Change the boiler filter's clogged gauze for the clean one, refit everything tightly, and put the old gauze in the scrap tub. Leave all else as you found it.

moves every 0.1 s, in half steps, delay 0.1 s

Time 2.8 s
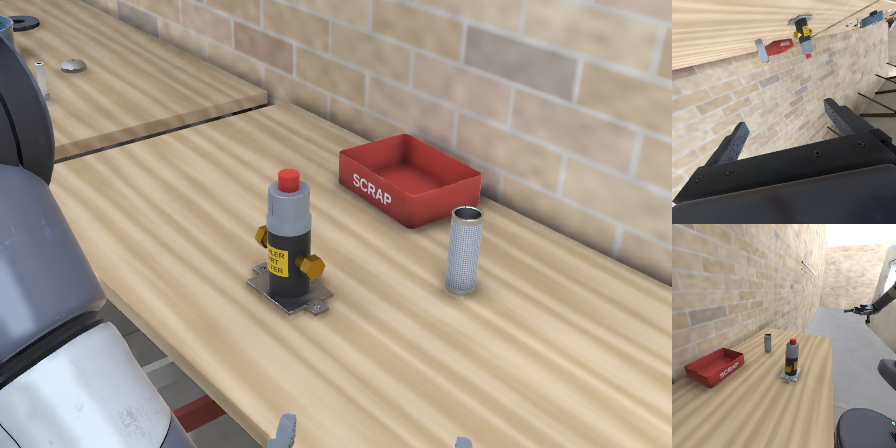C529 R512603361512508599401496512110e457536335

hold
B503502500
B510508500
R499500503 B519517500
B528526500
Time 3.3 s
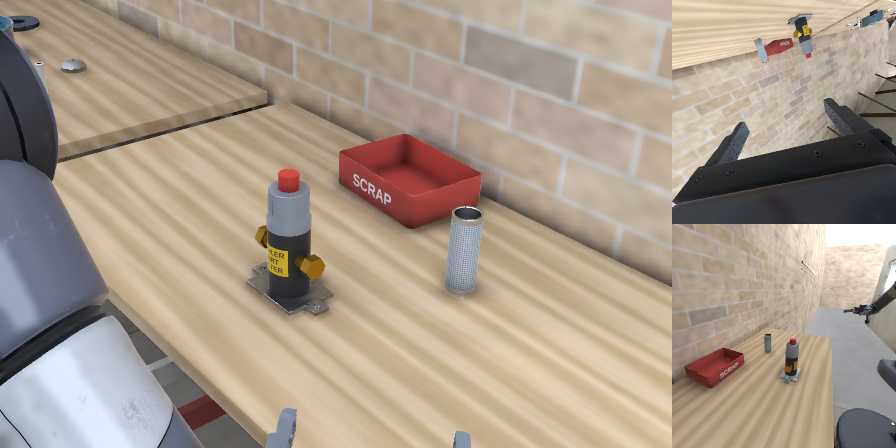C529 R512603363512507599401496512110e457536337

B536533500
B542537499
B545539499
B547542499
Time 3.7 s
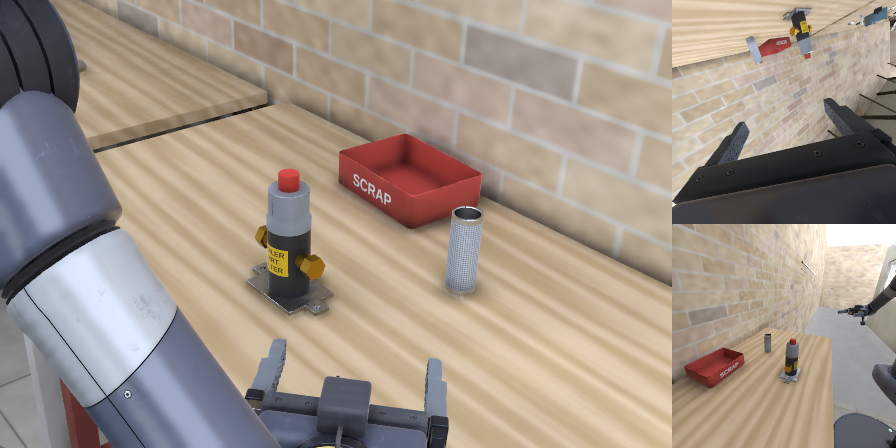C529 R509603385512507599401496512110e455536357

B547542500
B545540500
B541537500
B535531499
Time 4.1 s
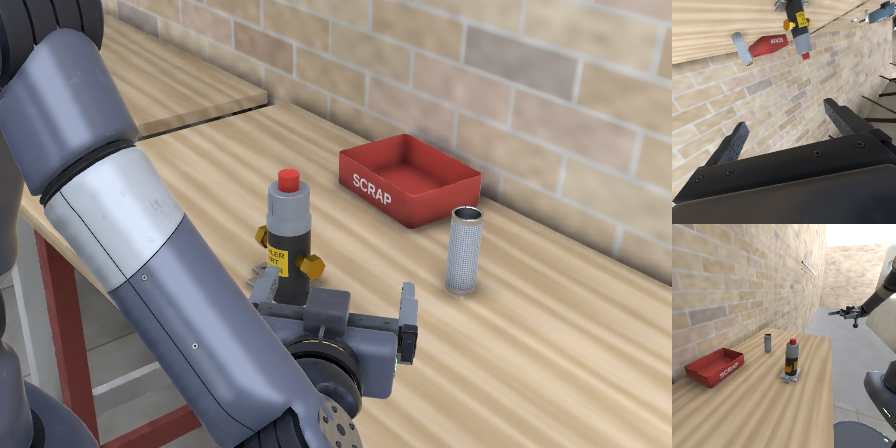C529 R505603412512508599401496512110e451536383

B528524500
B518516500
B509508500
hold
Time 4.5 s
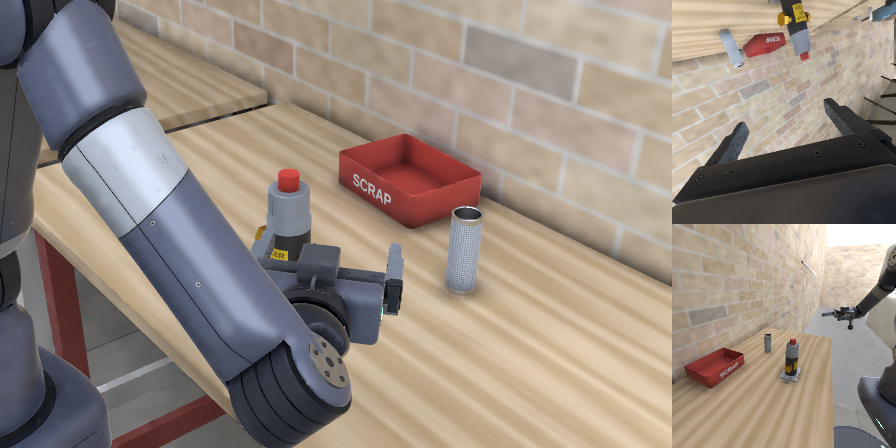C529 R504603426512508599401496512110e449536400

hold
hold
hold
R494504522490492515480
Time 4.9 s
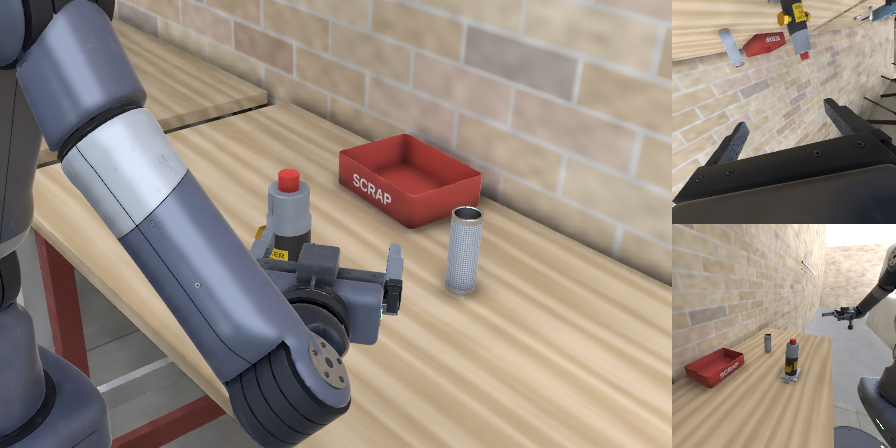C529 R504603426512507599401496512110e449536400

R485508544478480530500
R478512569464470547500
R472516586450466559500
R467520598437468560500
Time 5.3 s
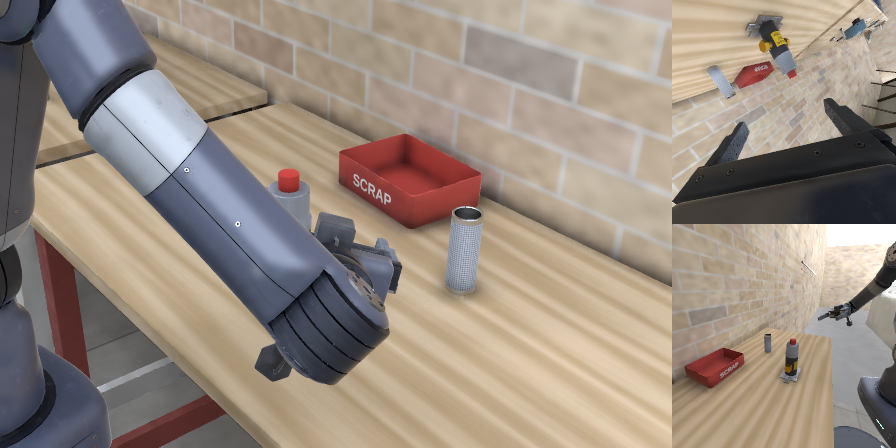C529 R500606437491528596405470499110e449533407

R466520601426474552500
R470520600419482540500
R474518598419490526500
R476516598420498512500
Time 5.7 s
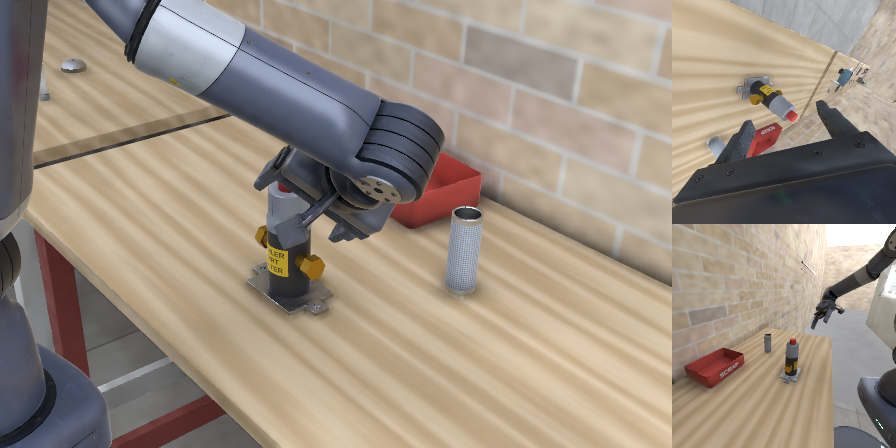C529 R494610458460565564420440511090e445529424

R479516596424504498500
R483516598431508483500
R487514598441514471500
R490510594454518461500
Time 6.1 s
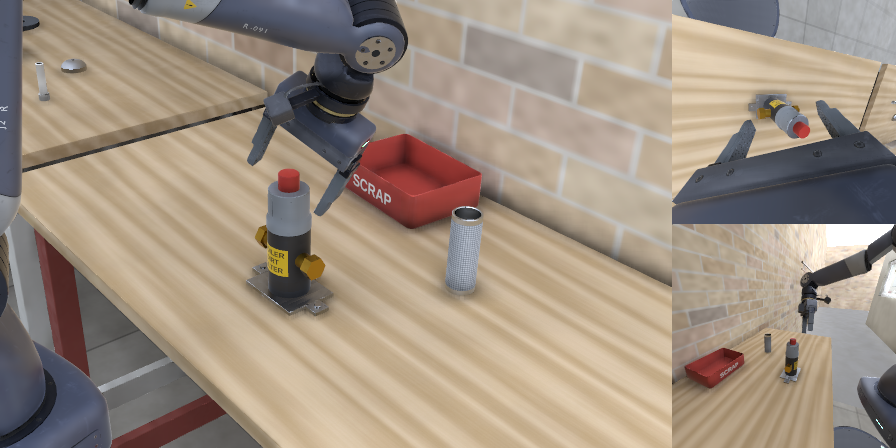C529 R491614479466592521419460542090e438527438

R492508591467518456500
R494506576480514463500
R496504555489510472500
R499502528496506484500
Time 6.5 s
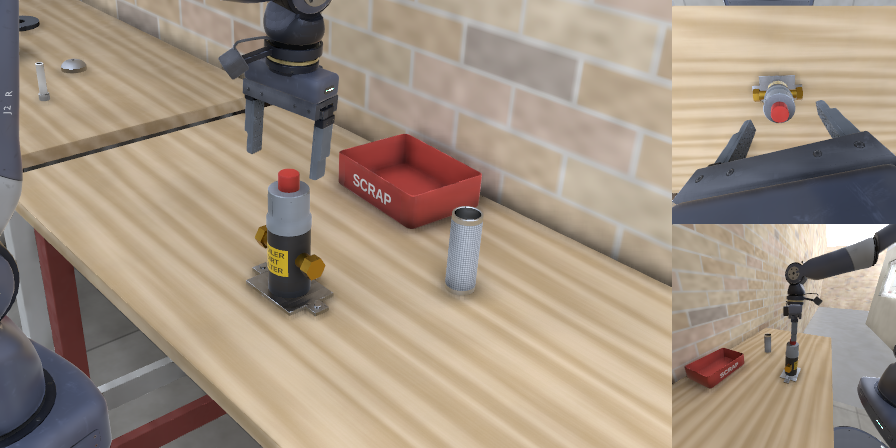C529 R489615498495600501418495557090e431526446

hold
hold
hold
hold
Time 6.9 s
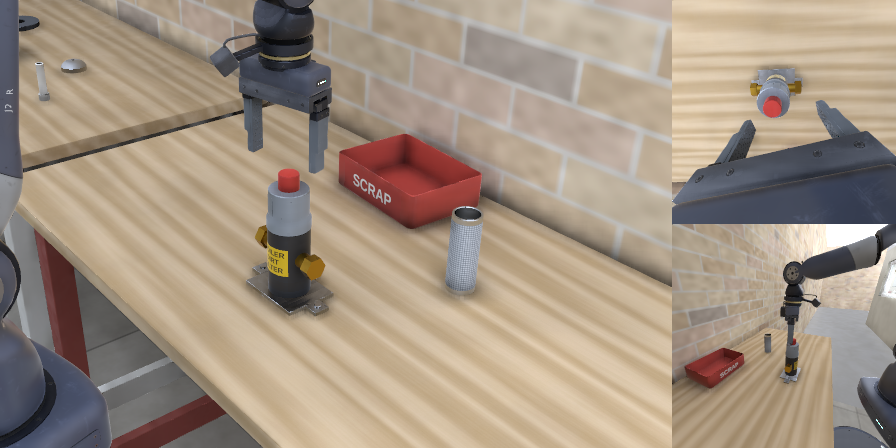C529 R490616500500600500419500558090e430526447

hold
hold
R500500496
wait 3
R503518489499504498476
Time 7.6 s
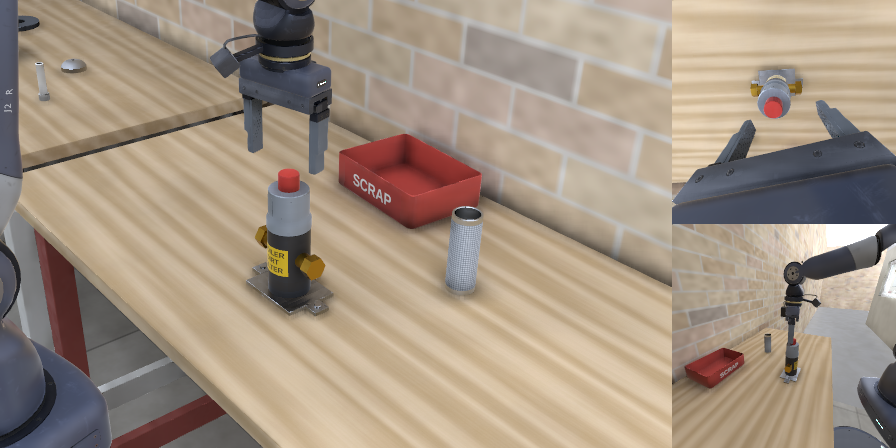C529 R490616499500600500419500558090e430526447

R505538479499506498500
R506550478500506500500
R505550484
R502546492500502500500
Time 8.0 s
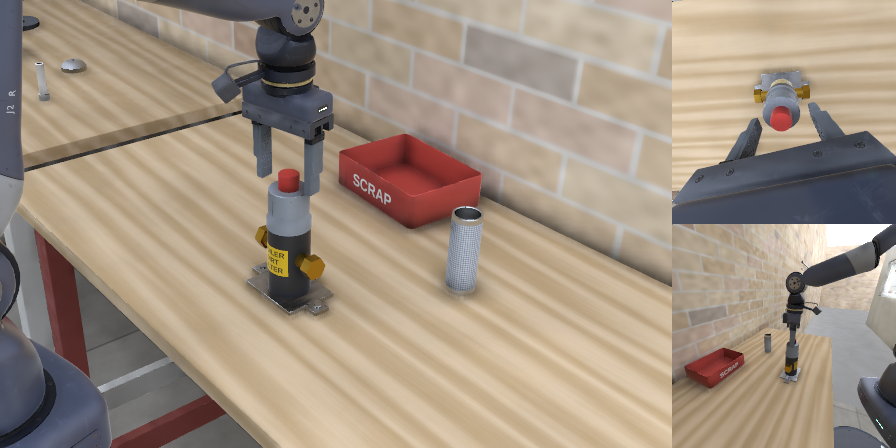C529 R491624496500600500421500561066e431527447

R501538497
R499524498
hold
hold
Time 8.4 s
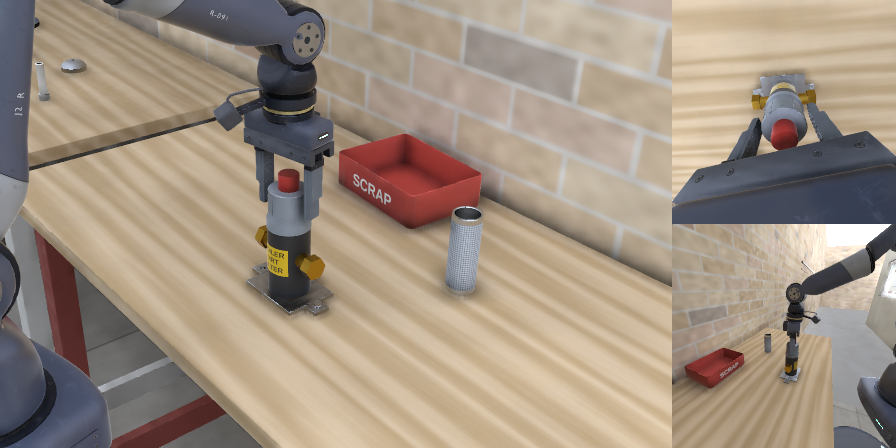C529 R491631495500600500421500561066e434528449

R500498500500500500460
R500498500500500500460
R500500500500500500460
R499500498500500500460
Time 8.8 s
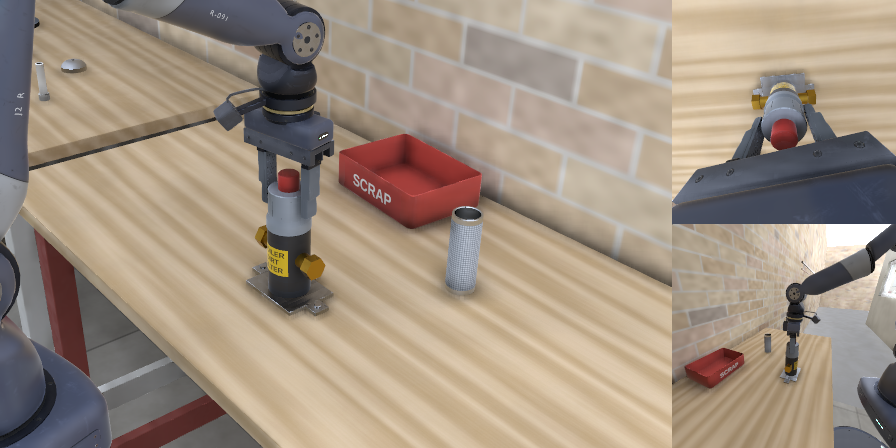C529 R491631495500600500421500561057e434528449

R499500498500500500490
R499500498500500500490
R499500498500500500490
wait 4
R500498500500450500500
R500498500499400498500
R500498500499378498500
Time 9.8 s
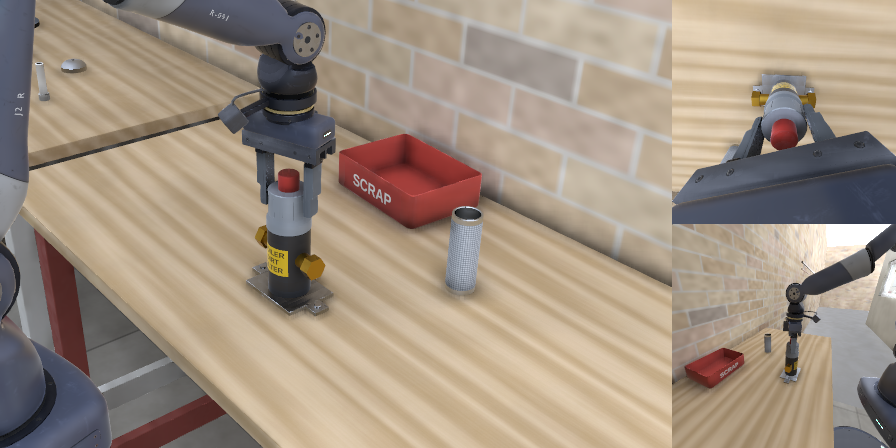C529 R491631495500600500409500541056e434528449

R500498500501378497500
R500498500501380497500
R500498500501380497500
R500498500501380497500
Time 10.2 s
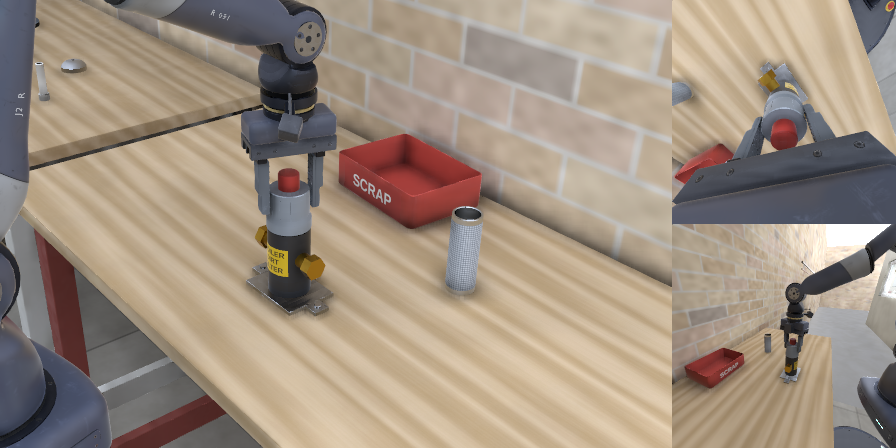C529 R491631495499600499412499453056e434528449

R500498500503382496500
R500498500504380498500
R500500500502378499500
R500500500502380499500
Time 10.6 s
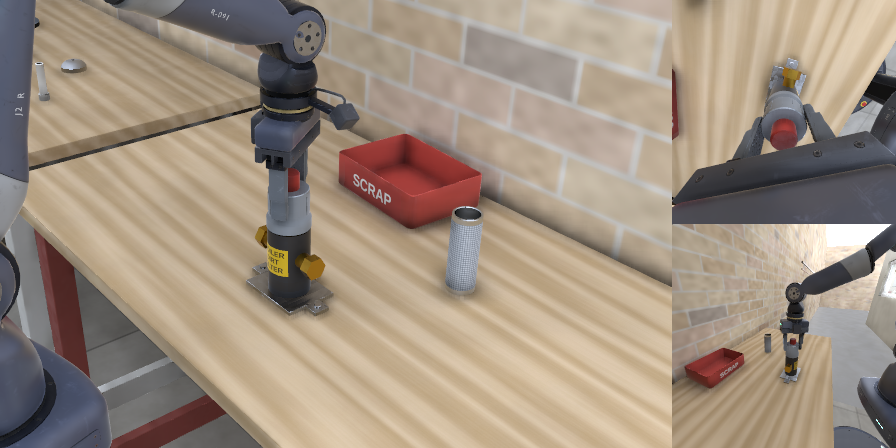C529 R491630495500600499481499402056e434528449

R500500500502378499500
R500500500502380499500
R499500498502380499500
R499500498502382499500
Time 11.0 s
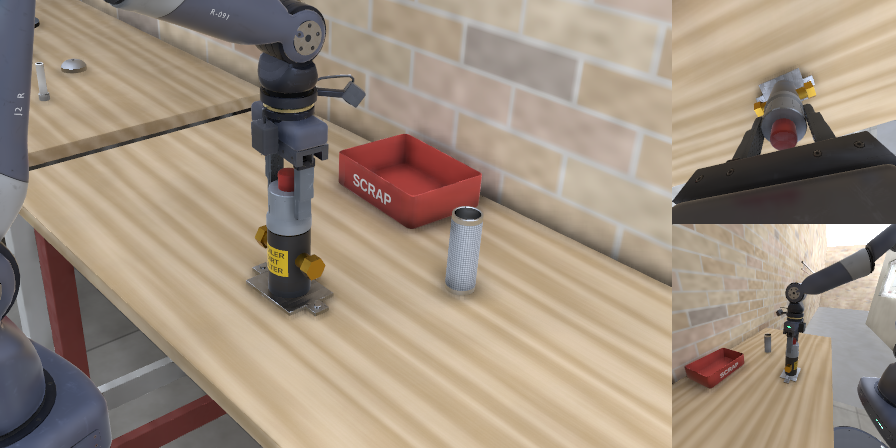C529 R491630495500600499565500424056e434528449

R499500498502380499500
R499500498502380499500
R499500498499380498500
R499500498499378498500
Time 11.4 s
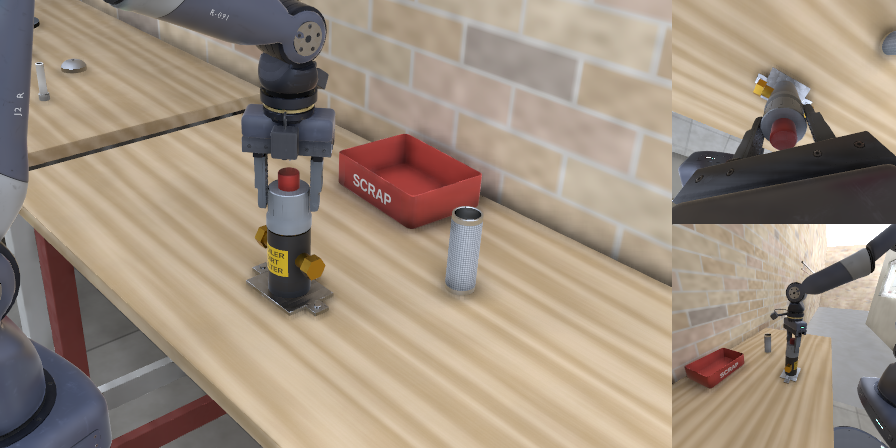C529 R491630495499600501600501503056e434528449

R499500498501378497500
R499500498501378497500
R499500498501378497500
R499500498503380496500
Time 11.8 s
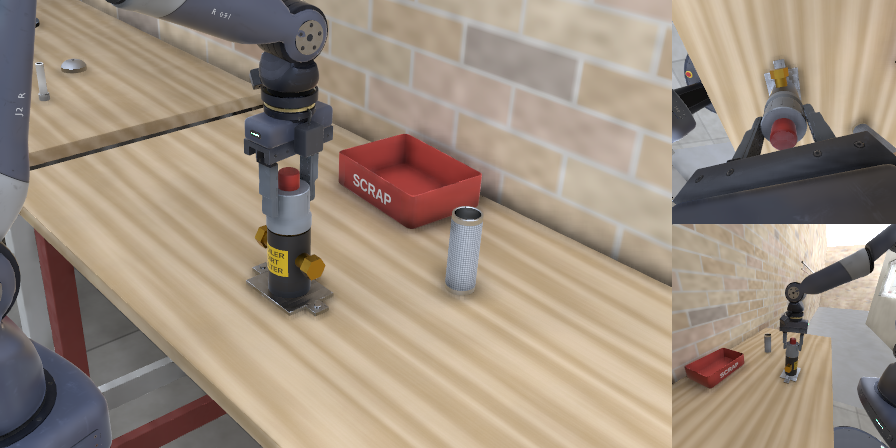C529 R491630495499600499559501581056e435528449

R499500498503380496500
R499500498502378499500
R500500500502388499510
R500500500502428499509
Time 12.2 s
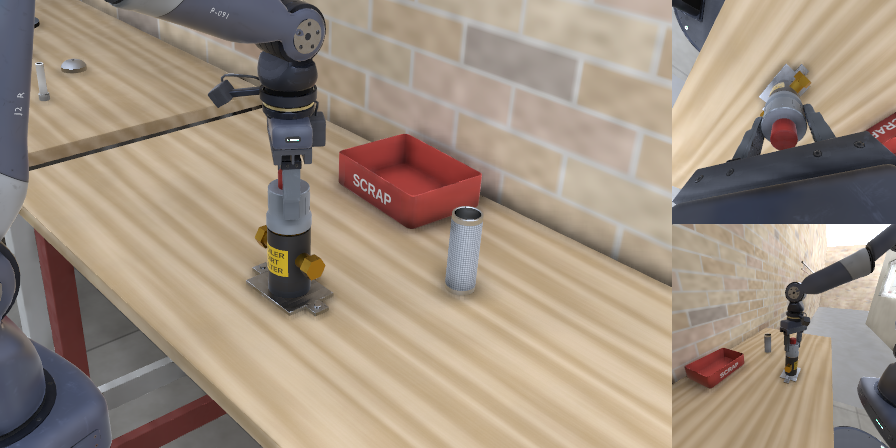C529 R491630495500600499474501597056e434528449

R499500498502482499500
R501498497501544502500
R502498499501594502500
R500500500501618502500
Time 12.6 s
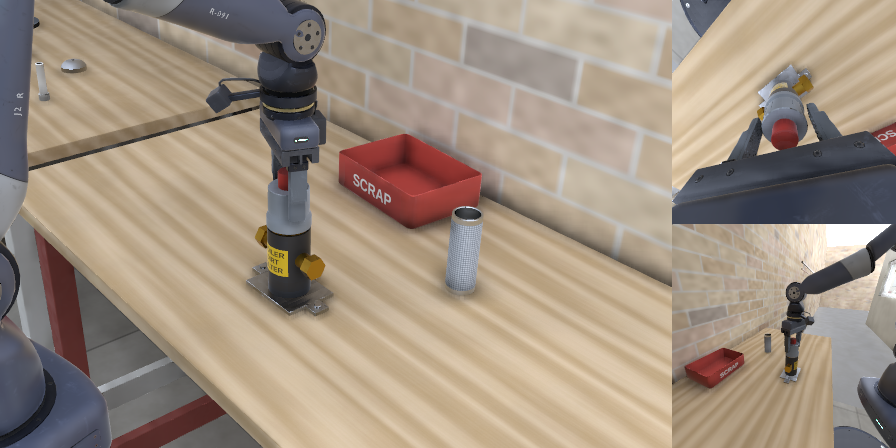C529 R491630495500600500477500597065e434528449

R499500498500620500500
R499498498500620500500
R500498500501618502500
R500500500501622502500
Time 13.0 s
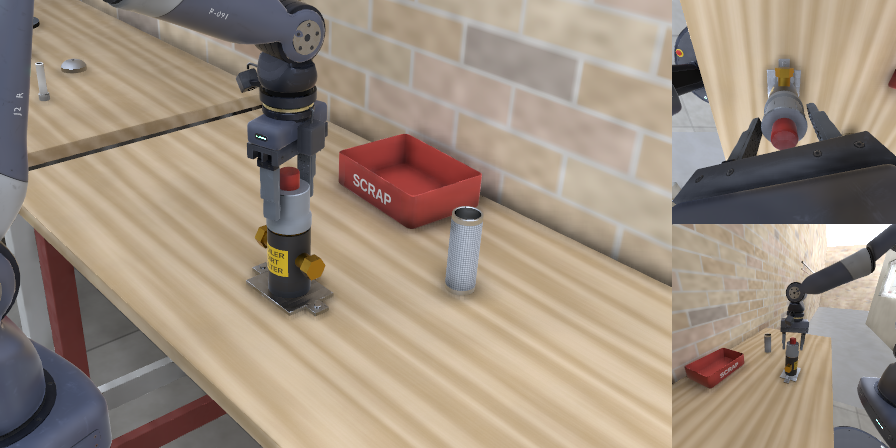C529 R491630495500600500562500579065e434528449

R499500498499620503500
R499500498499620503500
R500498500501620502500
R500498500500622500500
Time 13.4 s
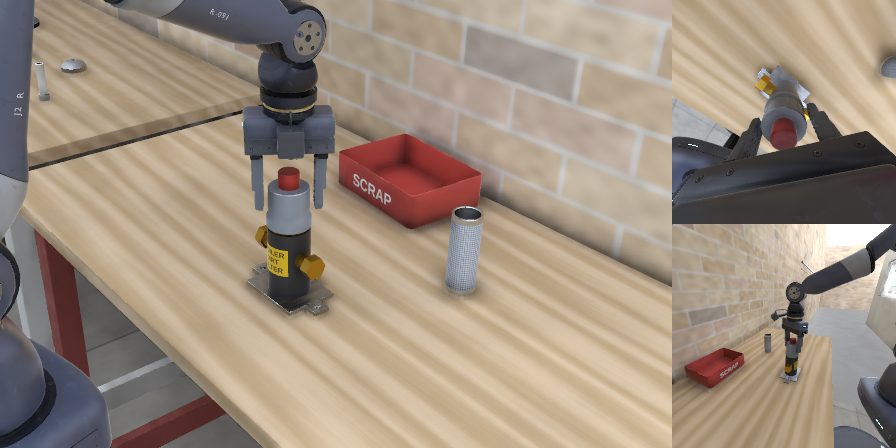C529 R491630495500600500600500501065e434528449

R499500498498622501500
R499500498501618502500
R501500497501620502500
R501498497501620502500
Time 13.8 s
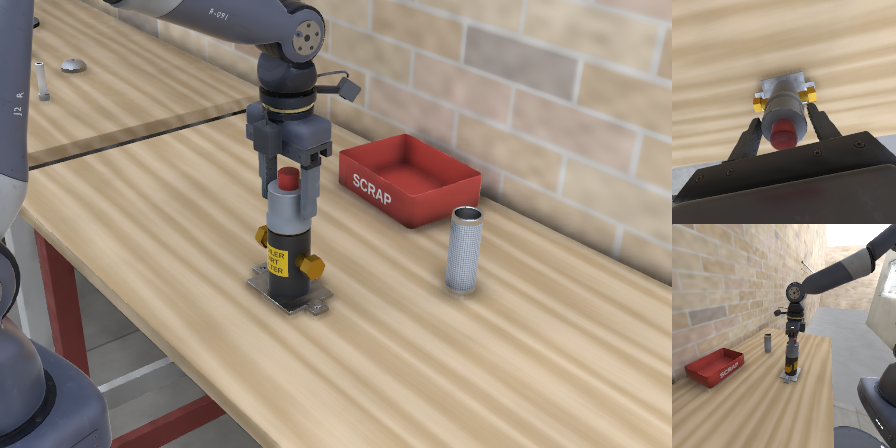C529 R491630495500600500563500422065e434528449

R500498500501620502500
R500500500501620502500
R500500500501622502500
R499500498498622501500
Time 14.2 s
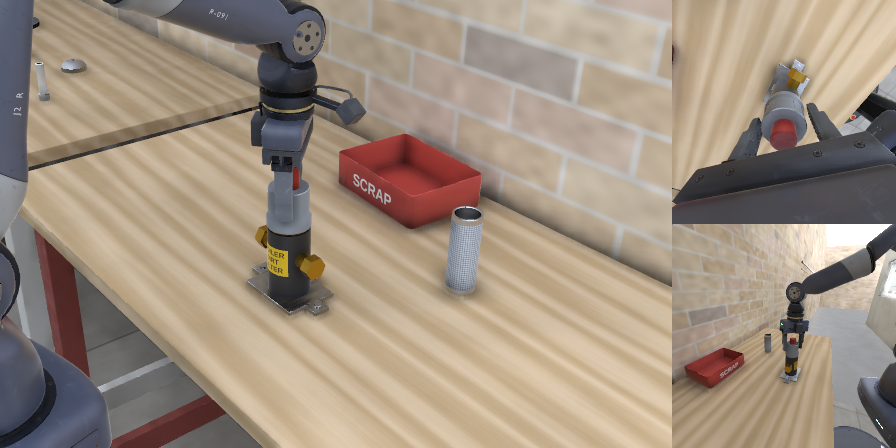C529 R491630495500600500478500402065e434528449

R499498498498620501500
R499498498501620502500
R499500498501622502500
R499500498501622502500
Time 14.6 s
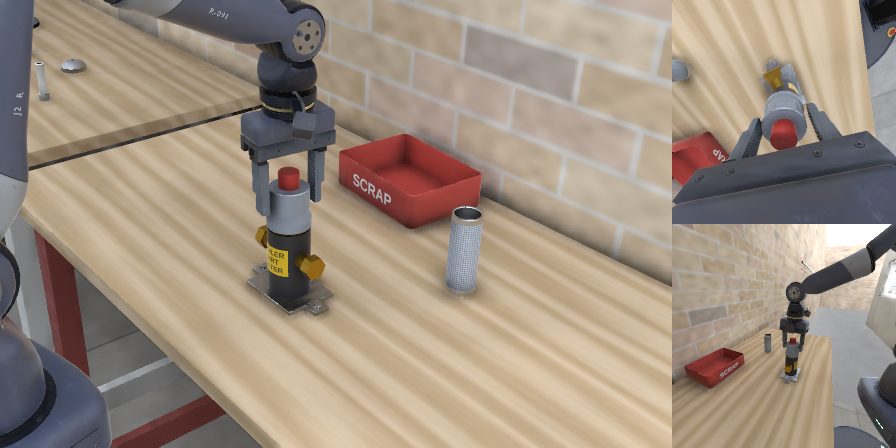C529 R491630495500600500410500457065e434528449

R500500500500618500500
R500498500500620500500
R500498500501612502500
R499498498501570502500
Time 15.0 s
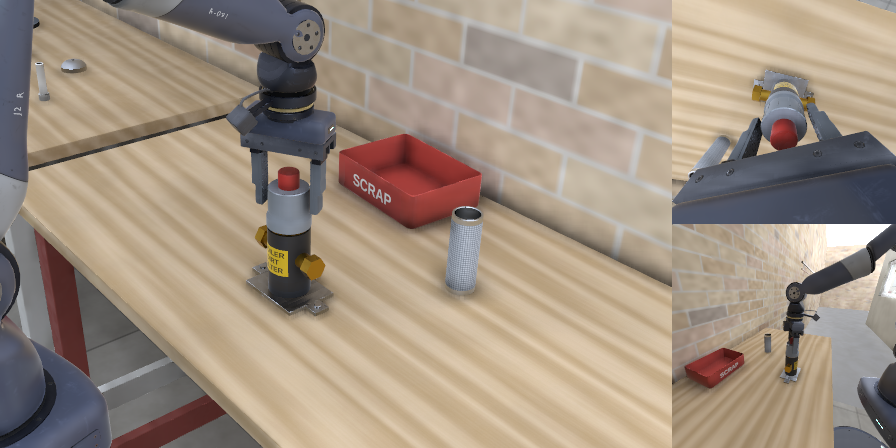C529 R491630495500600500410500543065e434528449

R501500497500526500500
hold
hold
R499500498500500500460
R499498498500494500460
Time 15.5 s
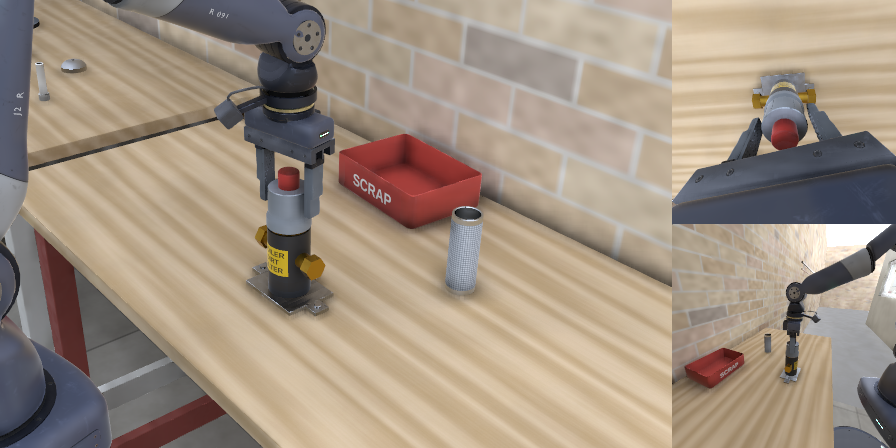C529 R491630495500600500421500561065e434528449

R500498500500452500460
R500498500499406498460
R500498500499382498490
R500498500499380498490
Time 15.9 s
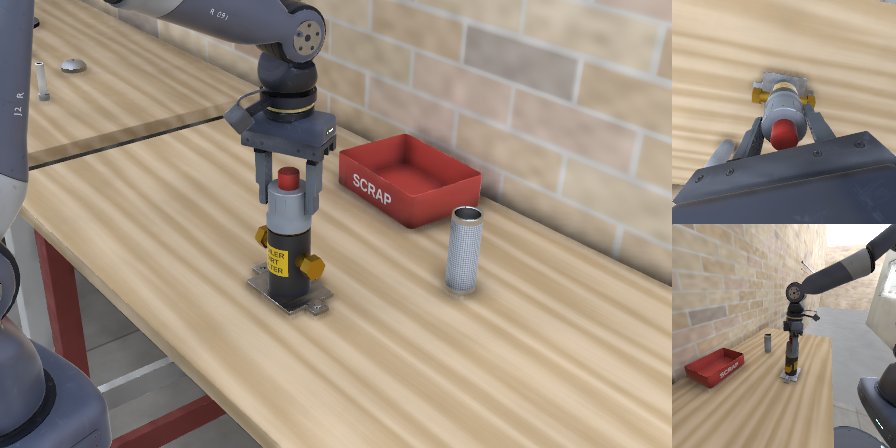C529 R491630495500600500405500530056e434528449

R500498500501380497490
R500498500501380497500
R500498500501378497500
R500498500501380497500
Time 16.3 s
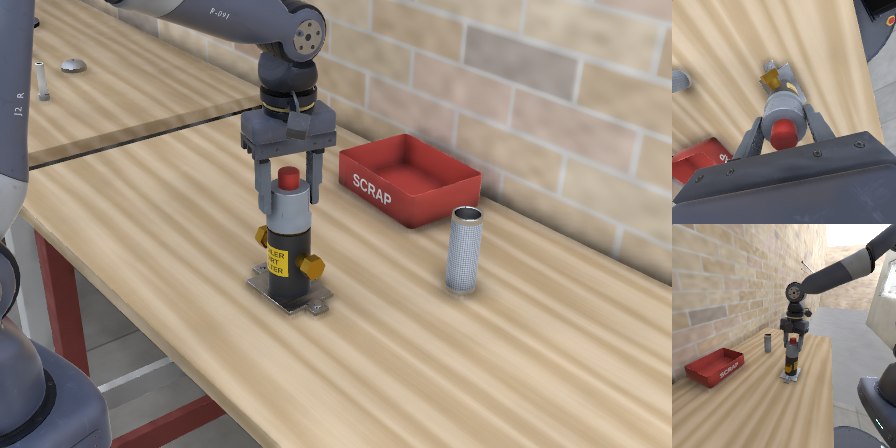C529 R491630495500600499417499444056e434528449

R500498500501378497500
R500498500504378498500
R500498500504380498500
R500498500502378499500
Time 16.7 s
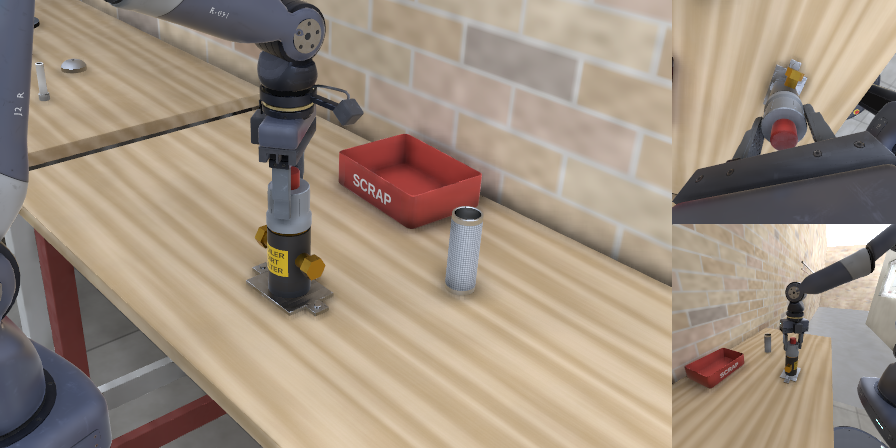C529 R491630495500600499492499400056e434528449

R500498500502378499500
R500498500502380499500
R499498498502380499500
R499498498502380499500
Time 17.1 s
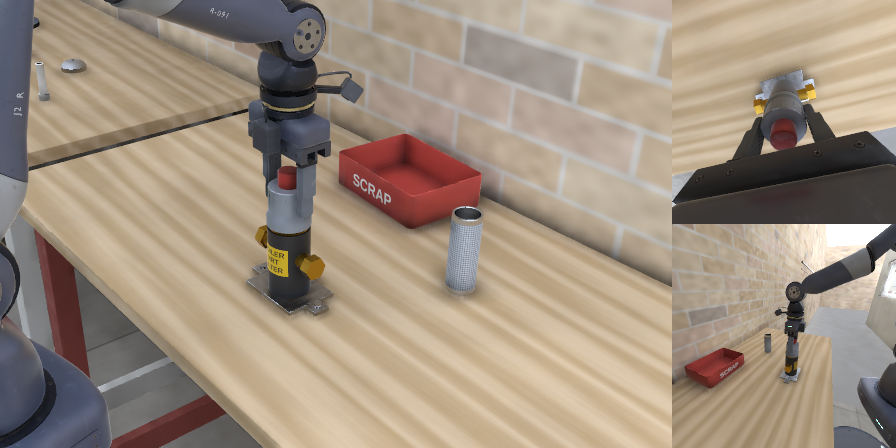C529 R491630495500600500573500432056e434528449

R499498498502380499500
R499498498499380498500
R499498498499380498500
R499498498501378497500
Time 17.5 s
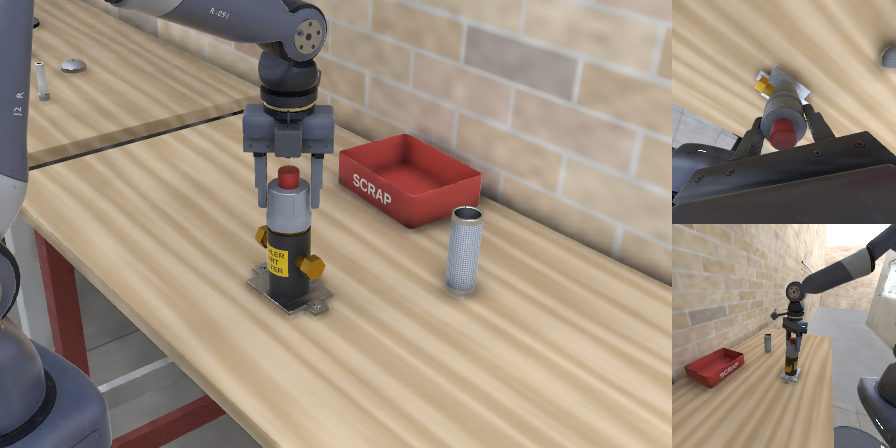C529 R491630495499600500599501515056e434528449

R499498498501380497500
R499500498501380497500
R499500498501378497500
R499500498503378496500
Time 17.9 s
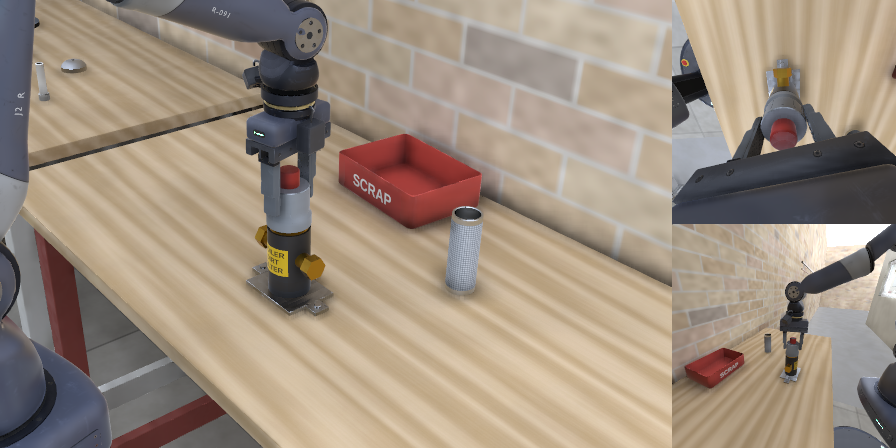C529 R491630495499600499550501587056e434528449

R499500498504378498500
R499500498502386499510
R499500498502428499509
R500498500502480499500
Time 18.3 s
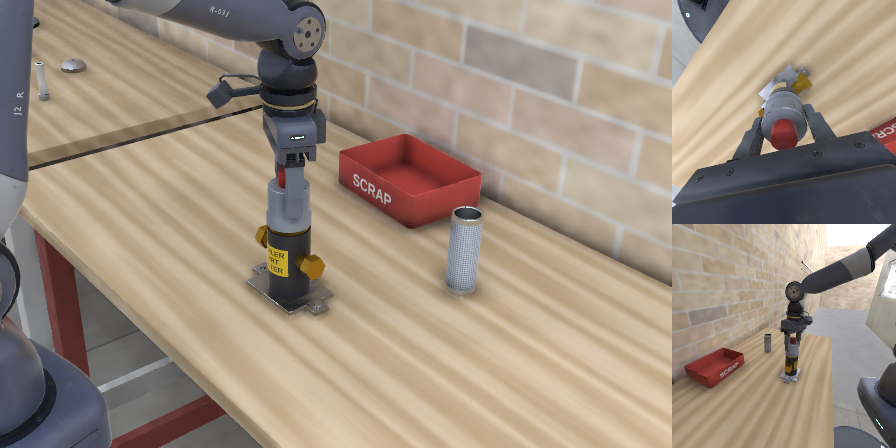C529 R491630495500600499465501594061e434528449

R500498500503544501500
R500498500501594502500
R501500497501618502500
R502500499501622502500
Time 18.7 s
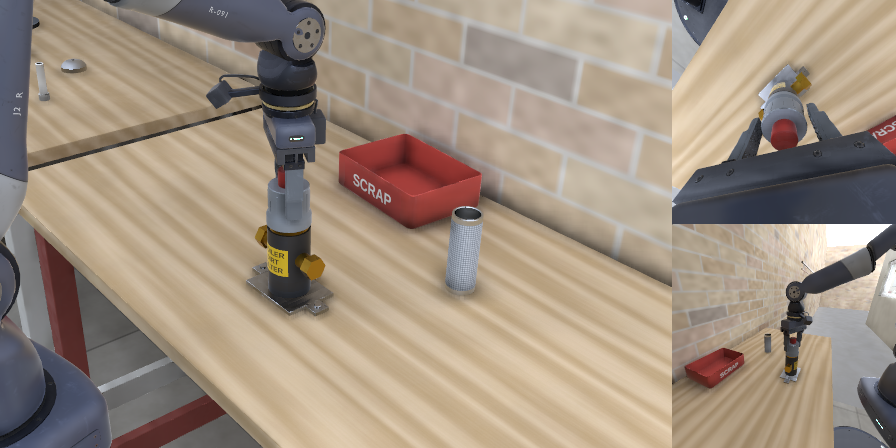C529 R491629495500600500487500599065e434528449

R500498500501622502500
R499498498498622501500
R499500498498618501500
R500500500501622502500
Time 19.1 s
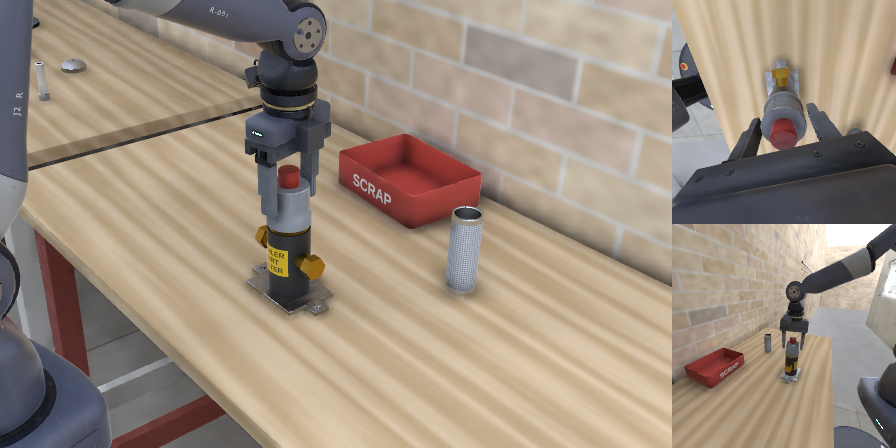C529 R491629495500600500570500571065e434528449

R500500500501622502500
R499498498501620502500
R499498498501618502500
R499498498499620503500
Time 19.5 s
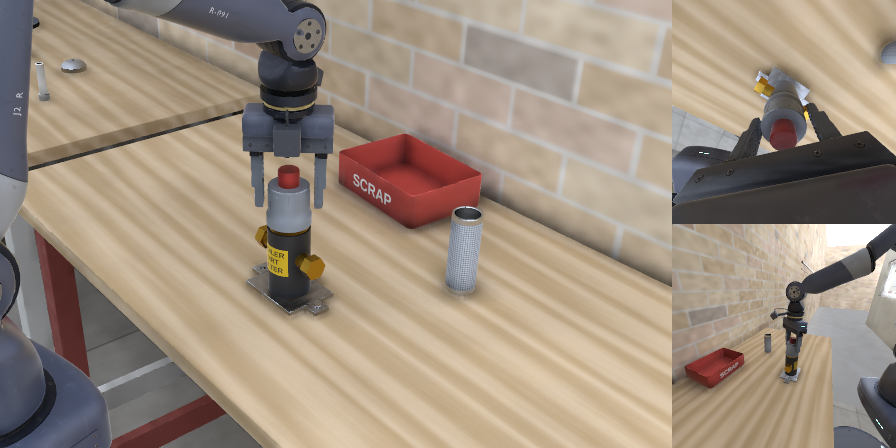C529 R491630495500600500599500489065e434528449

R499500498499622503500
R500500500500620500500
R502500499500620500500
R499498498501620502500
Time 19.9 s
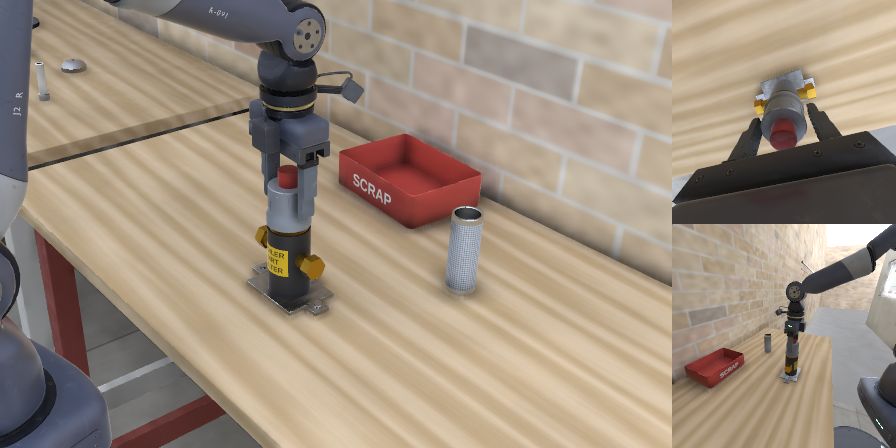C529 R491630495500600500554500416065e434528449

R499498498501620502500
R499500498501620502500
R500500500501620502500
R500500500499620503500
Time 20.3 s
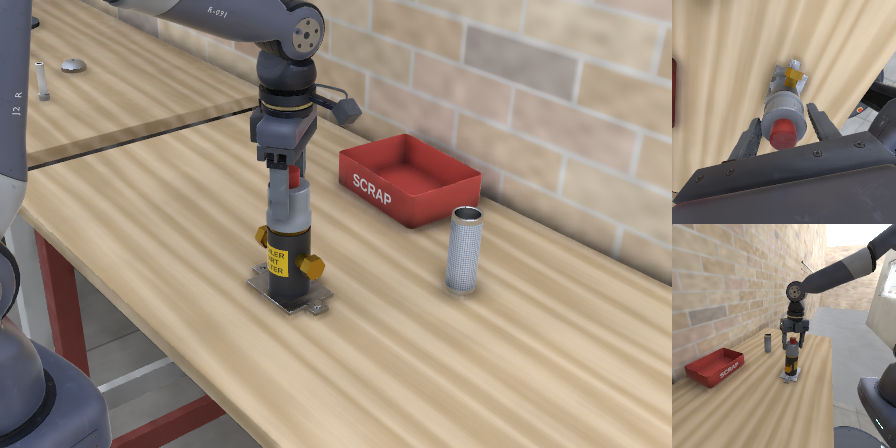C529 R491629495500600500467500406065e434528448

R499498498499622503500
R501498497500622500500
R501498497500622500500
R500500500501620502500
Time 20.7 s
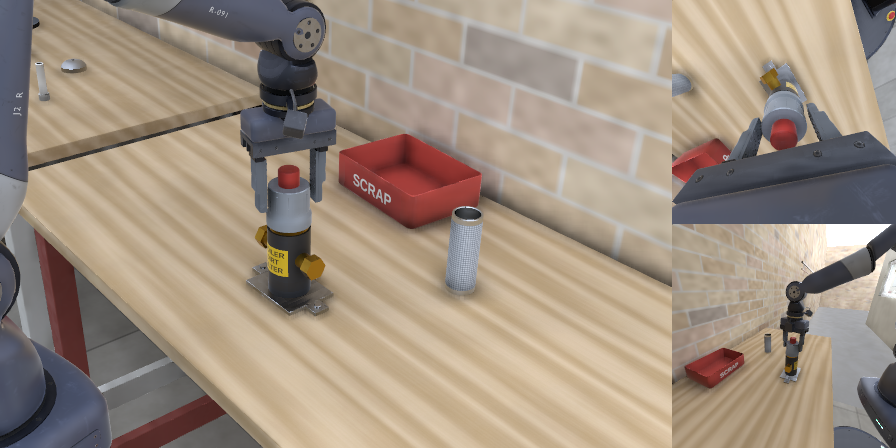C529 R491629495500600500405500468065e434528449

R500500500501620502500
R499500498500610500500
R499500498500570500500
R499498498500526500500
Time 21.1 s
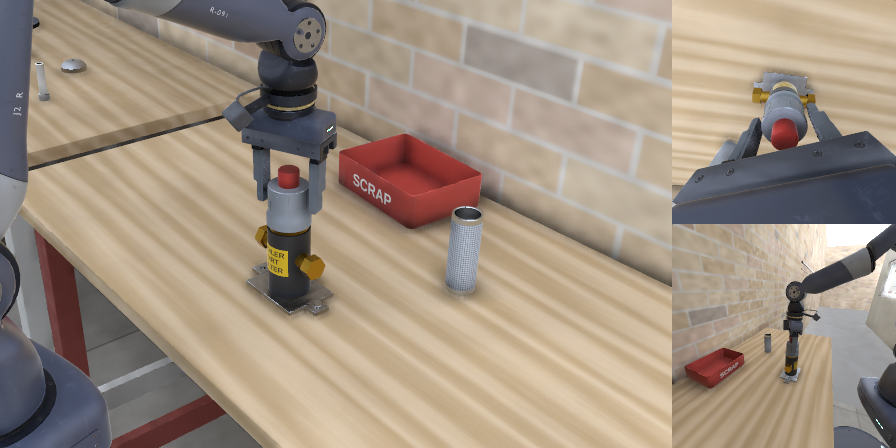C529 R491630495500600500414500551065e434528449

hold
hold
R500500500
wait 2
R500498500
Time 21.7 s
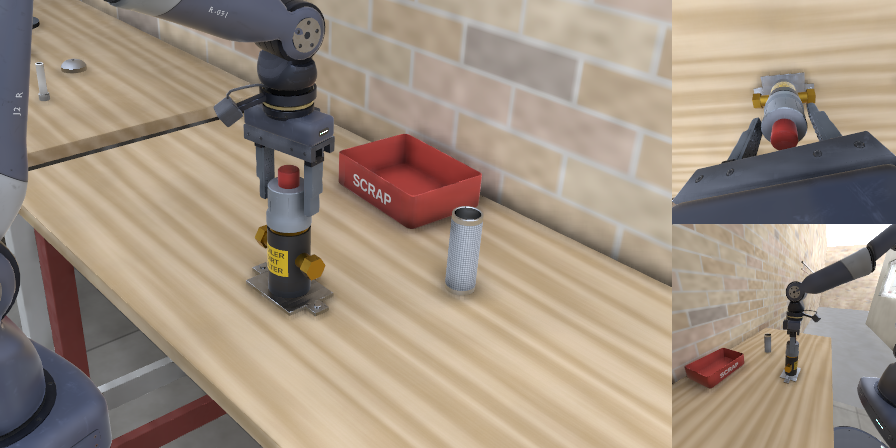C529 R491629495500600500421500561065e434528449

hold
R500500500
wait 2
R499498498500502500460
R499498498500494500460
R499500498500452500460
